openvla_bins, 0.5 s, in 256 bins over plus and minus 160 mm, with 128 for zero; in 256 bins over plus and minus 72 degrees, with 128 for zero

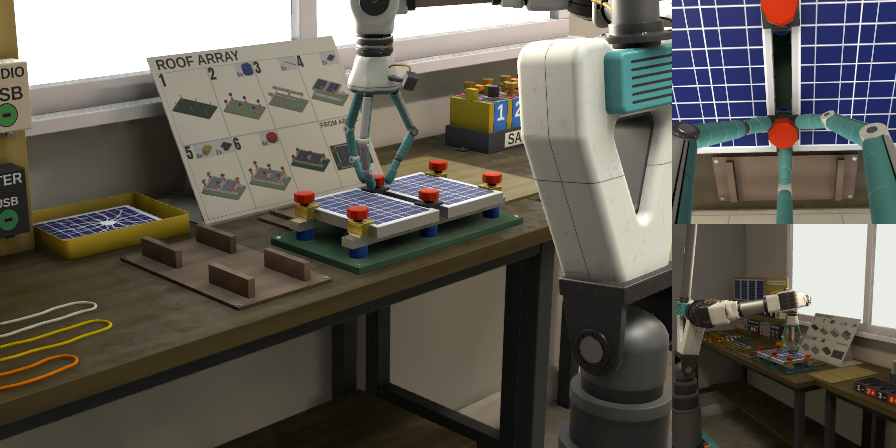R 63 -74 1832, 1 96 29, -98 7 -18, 31, tips 0 -22 198, 19 9 199, -19 12 199. Base. Camera 525, 0 -96 -29

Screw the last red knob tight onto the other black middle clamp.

128 128 128 128 97 119 54 128 126 129 130 130 128 127 128 128 128 128 128
